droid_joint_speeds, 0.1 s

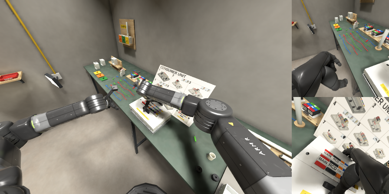R joints 83 -6 -91 58 52 -91 105, 570 58 76, -5 9 -99, 77 -63 -10, 96, tips 15 -22 118, 21 114 120, 5 114 122, -12 113 119, -28 104 102. L joints 55 63 -61 123 31 -83 117, 492 289 122, 37 -30 -88, -62 -78 0, 29, tips 15 -17 124, 15 -77 126, 7 -43 75, -10 -40 66, -21 -39 60. Torso joints 324. Base. Head 10 39. Camera 87 18 575, 75 13 -65, 17 -99 0

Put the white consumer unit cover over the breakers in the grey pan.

[-0.05, -0.01, 0.05, -0.10, 0.05, 0.07, -0.07, 0.00, 0.000, 0.000, 0.000, 0.000, 0.000, 0.000, 0.000, 0.000, 0.000, 0.000, 0.000, 0.000, 0.000, 0.000, 0.000, 0.00, 0.00, 0.00, 0.00, 0.00, 0.00, 0.00, 0.70, 0.000, 0.000, 0.000, 0.000, 0.000, 0.000, 0.000, 0.000, 0.000, 0.000, 0.000, 0.000, 0.000, 0.000, 0.000, 0.000, 0.000, 0.000, 0.00, 0.00, 0.00]
